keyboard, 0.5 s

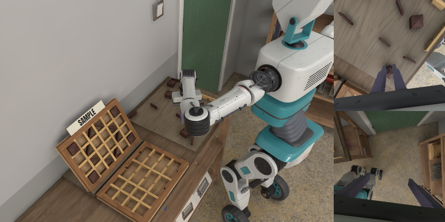R 632 753 1442, 0 100 0, 78 0 63, 128. L 87 992 1000, -1 100 -1, 99 1 16, 20. Base. Camera 1070, 0 68 73, 100 0 0

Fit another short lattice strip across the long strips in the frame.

L> d91 w79 e20
